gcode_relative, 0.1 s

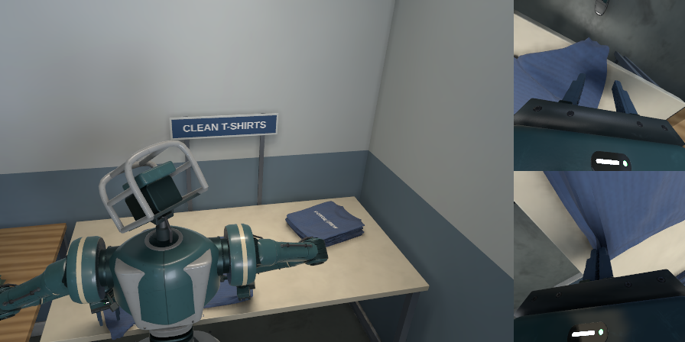R 315 -292 833, 26 -22 -94, 95 -11 29, 3. L 275 240 841, 0 0 -100, -27 96 0, 50. Base. Camera -872 -56 2045, 87 -19 -46, -19 -98 3

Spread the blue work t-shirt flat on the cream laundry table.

T1 G91 G1 X0.0 Y0.0 Z0.0 A0.0 B0.0 C0.0 S3.0
T2 G91 G1 X0.1 Y0.1 Z-6.6
